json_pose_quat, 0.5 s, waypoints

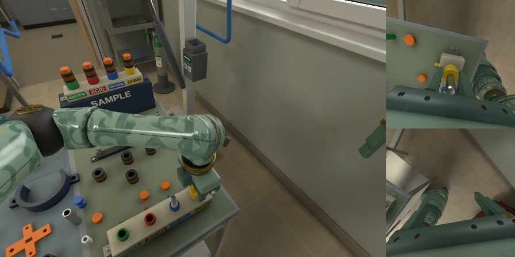R 405 -369 1079, 0 0 -100, -1 -100 0, 110. L 382 17 908, 0 0 -100, -83 -56 0, 35. Base. Head 5 45. Camera 152 8 1365, 70 6 -71, 9 -100 0
{"right": {"position": [0.405, -0.369, 1.079], "rotation": [0.001, 1.000, -0.003, -0.001], "gripper": 0.110}, "left": {"position": [0.382, 0.017, 0.908], "rotation": [0.001, -0.883, 0.469, 0.000], "gripper": 0.035}, "base": [0.000, 0.000, 0.000], "head": [0.086, 0.785]}

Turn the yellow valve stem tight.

{"left": {"position": [0.381, 0.014, 0.909], "rotation": [-0.001, -0.743, 0.669, -0.002], "gripper": 0.050}}
